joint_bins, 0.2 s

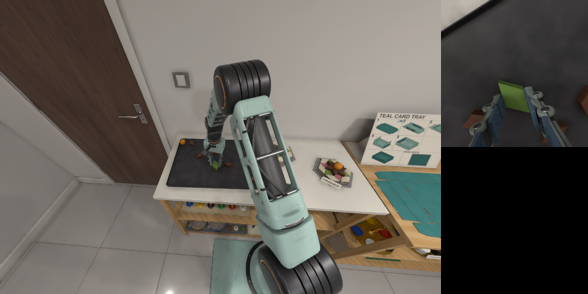R joints -25 46 -3 98 4 36 33, 506 200 39, 0 0 -100, 22 98 0, 34. Torso joints 438. Base. Camera 0 140 714, 68 4 -73, 6 -100 0

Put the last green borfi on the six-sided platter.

128 122 128 129 128 133 128 60 128 128 128 128
